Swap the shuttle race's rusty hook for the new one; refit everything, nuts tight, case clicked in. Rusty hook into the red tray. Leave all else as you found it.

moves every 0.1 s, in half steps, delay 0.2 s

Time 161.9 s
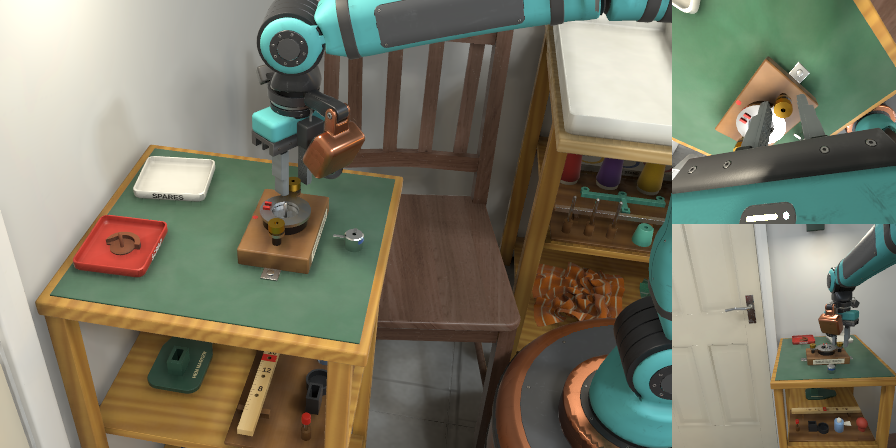C538 R487659474500600500565500576033

hold
R502498499500520500467
R502498499500544500500
R502498499500582500500
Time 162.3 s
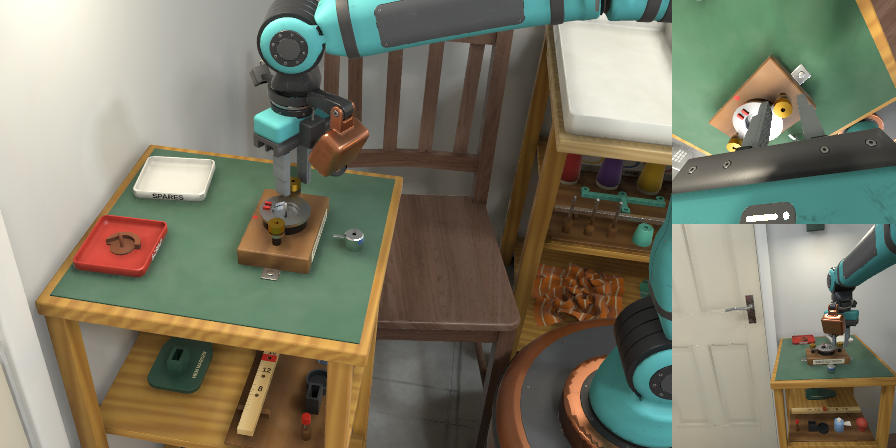C538 R487659474500600500564500577031

R503498500500610500500
R503498500500628500500
R503498499500632500500
R502498501500634500500
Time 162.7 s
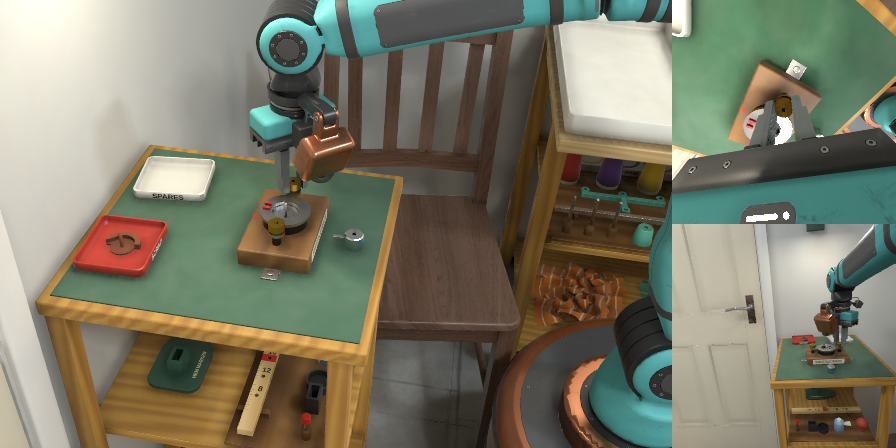C538 R486659474500600500593500536020

R502498500500634500500
R502498500500634500500
R502498499500634500500
R500498500500634500500
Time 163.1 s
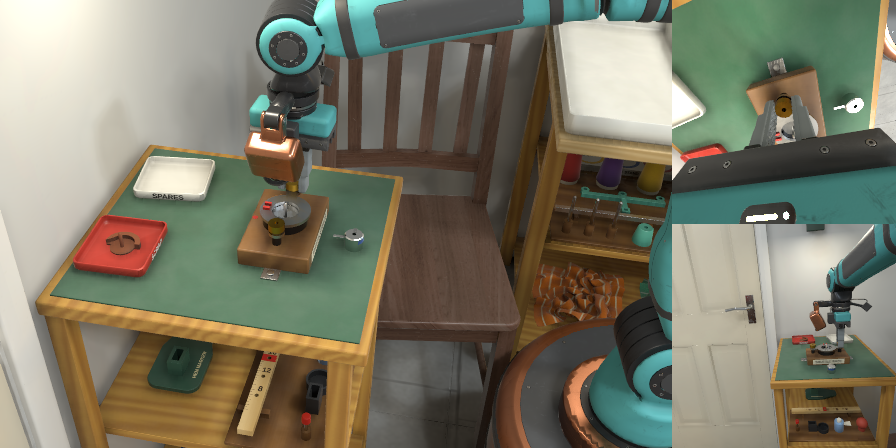C538 R487659474500600500590500457020

R500498500500634500500
R500498500499634502500
R500498500499634502500
R500498500500634502500
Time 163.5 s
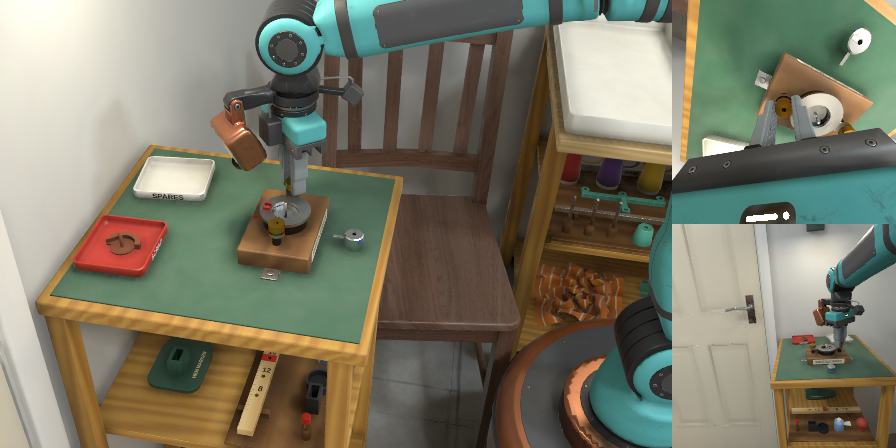C538 R487659474501600500530500405020

R500498500500634502500
R500498502500634502500
R501498502501634502500
R501498502501634502500
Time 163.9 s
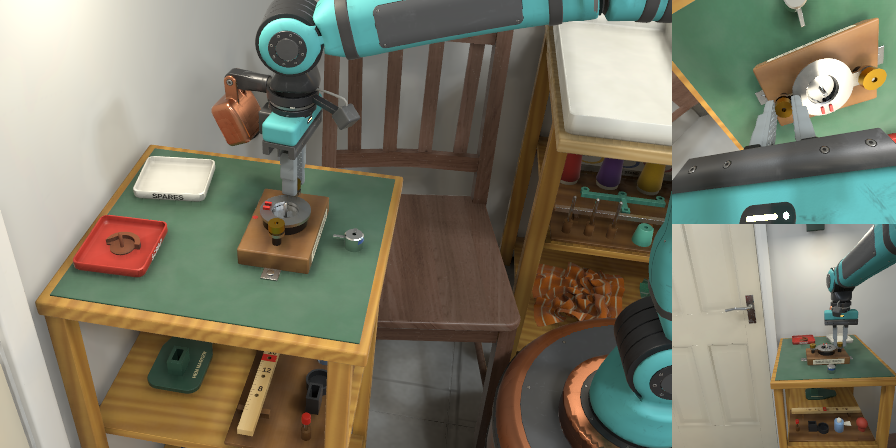C538 R487659474500600500442500418020

R501498501501634501500
R502498501500632500500
R501498503500632500500
R502498502500634500500
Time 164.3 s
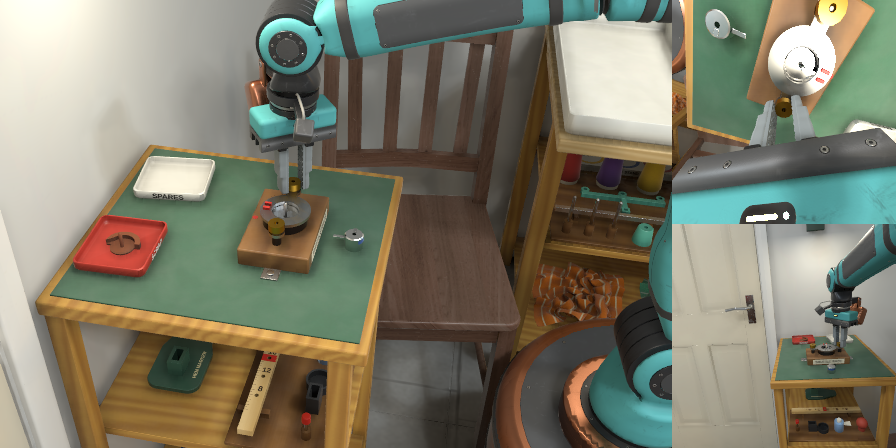C538 R487659473500600500403500476020

R502498502500634500500
R502498501500634500500
R503498501500634500500
R501498502500634500500
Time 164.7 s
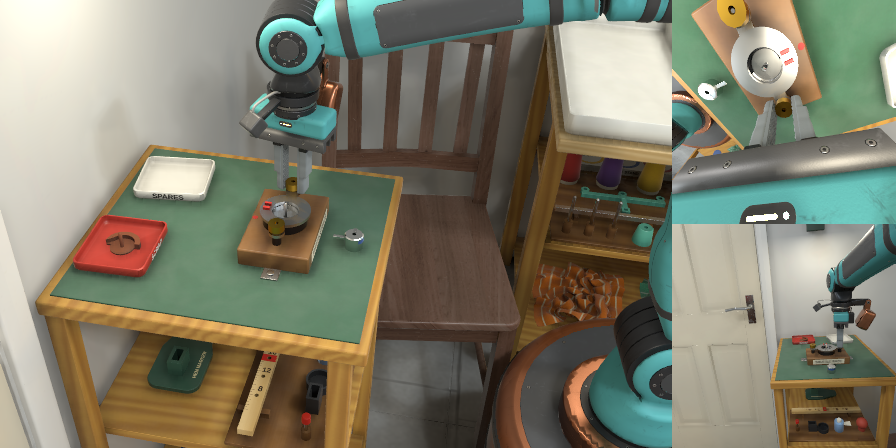C538 R486659473500600500416500554020

R502498501500626500500
R502498501500588500500
R502498501500546500500
hold
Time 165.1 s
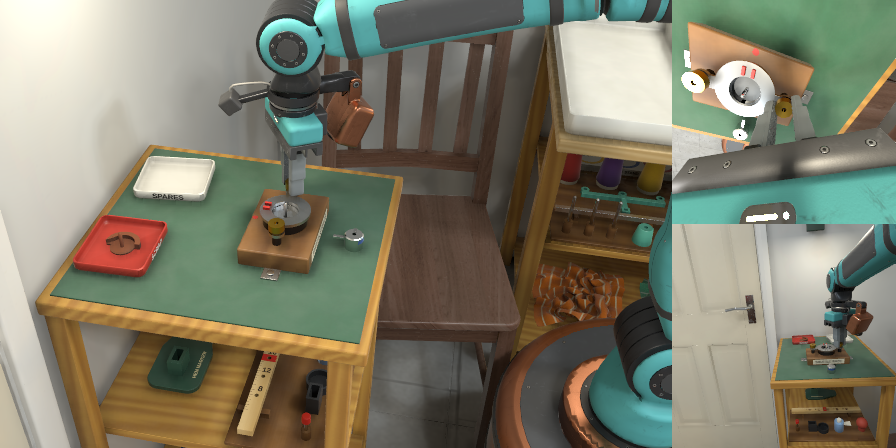C538 R486659474500600500485500599020

hold
hold
R502498500500478500513
R502498502500454500500
